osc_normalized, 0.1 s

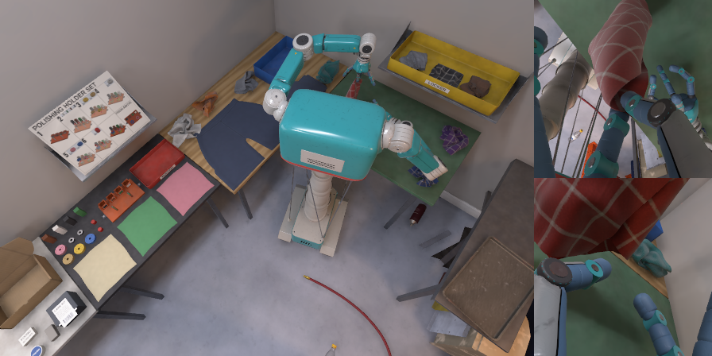R 400 -158 976, 40 91 -14, 92 -40 0, 30, tips 0 -22 123, 96 0 108, 0 22 123, -96 0 108. L 403 -46 1195, 0 1 -100, 99 -14 0, 0, tips 0 7 125, 75 0 122, 0 -1 126, -83 0 119. Base. Camera -792 -85 2350, 40 22 -89, 35 -93 -8

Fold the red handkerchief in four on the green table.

[0.000, 0.000, 0.000, 0.000, 0.000, 0.000, 0.52, 0.000, 0.000, 0.000, 0.000, 0.000, 0.000, 0.000, 0.000, 0.000, 0.000, 0.000, 0.000, 0.000, 0.000, 0.000, 0.000, 0.000, 0.000, 1.00, 0.000, 0.000, 0.000, 0.000, 0.000, 0.000, 0.000, 0.000, 0.000, 0.000, 0.000, 0.000, 0.000, 0.000, 0.000]
